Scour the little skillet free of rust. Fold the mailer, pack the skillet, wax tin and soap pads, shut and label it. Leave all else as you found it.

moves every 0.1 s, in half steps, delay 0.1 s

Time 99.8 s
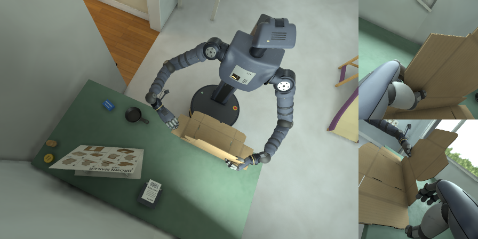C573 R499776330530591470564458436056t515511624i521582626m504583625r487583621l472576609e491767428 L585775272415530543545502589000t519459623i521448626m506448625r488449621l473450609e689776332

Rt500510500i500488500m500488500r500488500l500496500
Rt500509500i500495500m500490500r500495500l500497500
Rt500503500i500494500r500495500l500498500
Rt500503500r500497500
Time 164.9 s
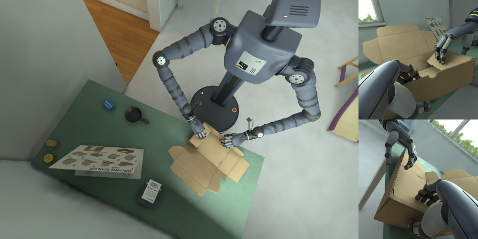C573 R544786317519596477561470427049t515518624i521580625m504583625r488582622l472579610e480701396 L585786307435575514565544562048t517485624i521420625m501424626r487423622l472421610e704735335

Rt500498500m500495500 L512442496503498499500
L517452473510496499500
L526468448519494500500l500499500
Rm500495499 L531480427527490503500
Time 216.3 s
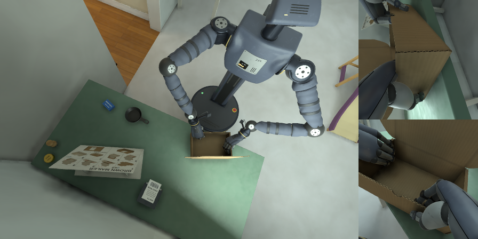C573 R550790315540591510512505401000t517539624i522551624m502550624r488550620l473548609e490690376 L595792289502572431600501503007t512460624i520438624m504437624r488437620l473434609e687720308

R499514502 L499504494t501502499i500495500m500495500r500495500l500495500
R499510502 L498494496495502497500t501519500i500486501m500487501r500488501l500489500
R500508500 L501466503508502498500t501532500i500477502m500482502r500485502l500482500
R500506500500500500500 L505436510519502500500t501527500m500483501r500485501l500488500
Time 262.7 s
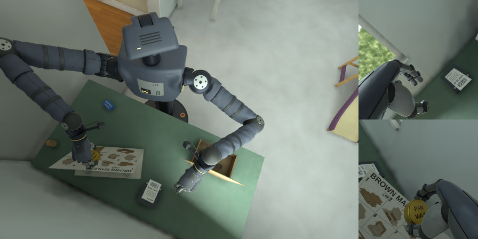C573 R407711270500600492511492401049t515513624i523576626m505578625r490542556l478542551e351635351 L509711243486598484561521576039t515480624i524426625m506426625r490459566l479460559e594698309

hold
hold
B500500497
B500500490
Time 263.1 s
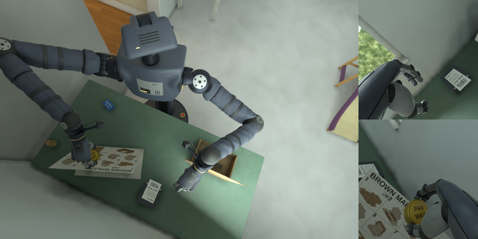C573 R406711270501600492511492401049t515513624i523576626m505578625r490542556l478542551e350636352 L508711243487598484561521576039t515480624i524426625m506426625r490459566l479460559e594698309

B500500481
B500500472
R496502502 B500500463
L497502501 B500500455
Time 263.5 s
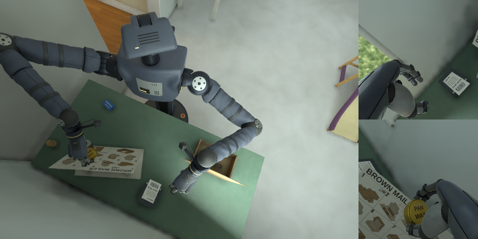C573 R401711273500600492506492401049t515513624i523576626m505578625r490542556l478542551e349636358 L502711241486598485565521573039t515480624i524426625m506426625r490459566l479460559e590698303

R499502502 L497502501 B500500448
B500500441
B500500435
L497502501 B500500430
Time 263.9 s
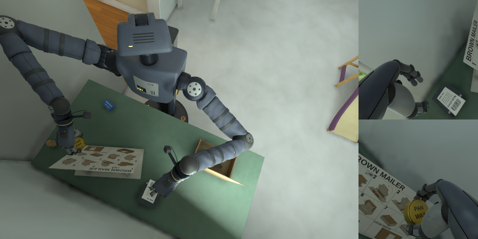C573 R385711286499600492490492401049t515513624i523576626m505578625r490542556l478542551e347636378 L480711239483598487576521562039t515480624i524426625m506426625r490459566l479460559e577698285

R499502502 B500500426
Rm501483495r500501500 B500500422
B500500420
B500500419
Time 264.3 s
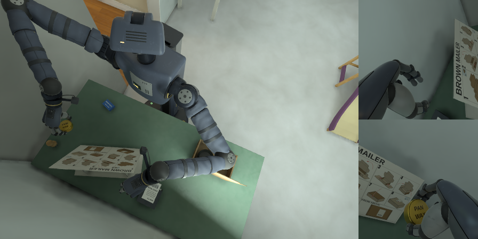C573 R366711308497600492468492405049t515513624i524576626m505578625r490542556l478542551e350636406 L448711241481598491588521544039t515480624i524426625m506426625r490459566l479460559e553698265

R499502502500502500500 B500500418
B500500418
B500500420
B500500424
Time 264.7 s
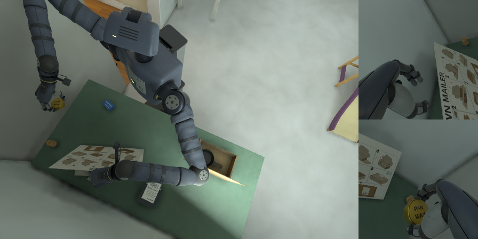C573 R352711337495600493445492417049t515513624i524576626m506578625r490543556l478542551e360636436 L414711252480598496596521521039t515480624i524426625m506426625r490459566l479460559e522698249

R503500499 B500500428
B500500432
B500500437
B500500444
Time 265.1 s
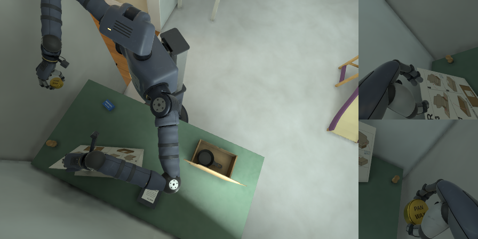C573 R345711365494600494428492431049t515513624i524576626m506578625r490543556l478542551e375636460 L387711269479598501598521499039t515480624i524426625m506426625r490459566l479460559e492698242

R501502498 B500500451
L503502499 B500500459
B500500467
R501502498 L502502497 B500500476
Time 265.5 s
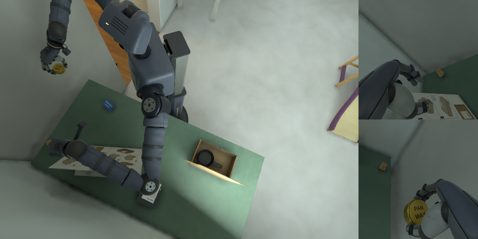C573 R345711385493600495419492443049t515513624i524576626m506578625r490543556l478542551e388636474 L371711283480598504597521484039t515480624i524426625m506426625r490459566l479460559e471698241

R501502498500498500500t502530494i498485497 B500500484
R500502496 L502502497
B496500499
B489500501
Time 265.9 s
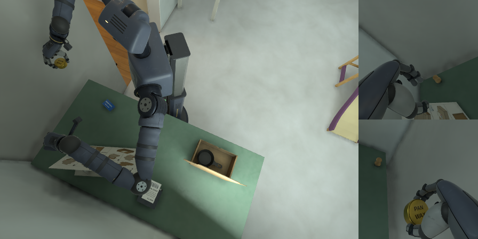C573 R345711392493600495416492446049t515513624i524576626m506578625r490543556l478542551e393636479 L367711288480598505596521479039t515480624i524426625m506426625r490459566l479460559e464698241

B480500501
B471500501
B463500501
B456500500
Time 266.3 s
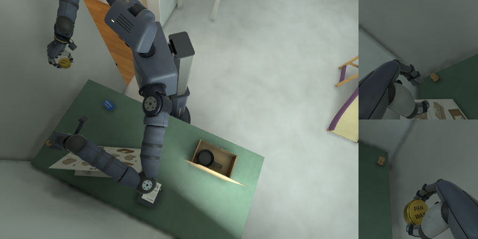C573 R352711393493600496416492446049t515513624i524575626m506578625r490543556l478542551e401636481 L374712290480598505596520479039t515480624i524426625m506426625r490459566l479460559e472698243

B450500500
Rt503531494 B444500501
B439500501
B435500501
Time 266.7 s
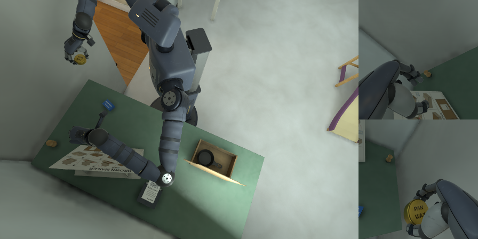C573 R373711400493600496416492446049t515513624i524575626m506578625r490543556l478542551e421636487 L395711297480598505596521479039t515480624i524426625m506426625r490459566l479460559e492698250

B432500501
B430500501
B430500501
B431500501
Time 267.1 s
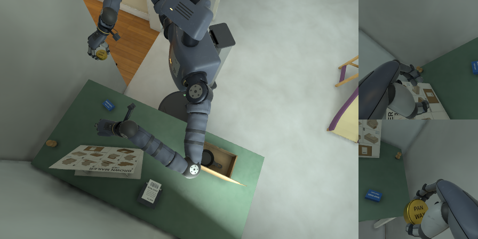C573 R401711409493600495416492446049t515513625i524576626m506578625r490543556l478542551e449636496 L423711306480598505596521480039t515480624i524426625m506426625r490459566l479460559e521698259

B432500500
B435500500
B439500501
B443500501
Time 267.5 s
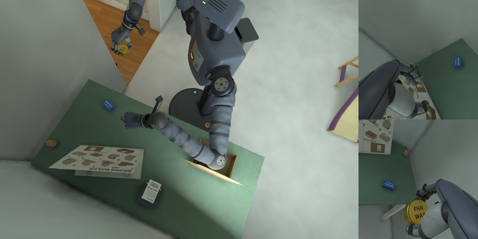C573 R429711418493600495417491446049t515513625i524576626m506578625r490543556l478542551e477636505 L452711315480598505596521480039t515480624i524426625m506426625r490459566l479460559e549698268

B449500501
B455500500
B463500500
B471500500
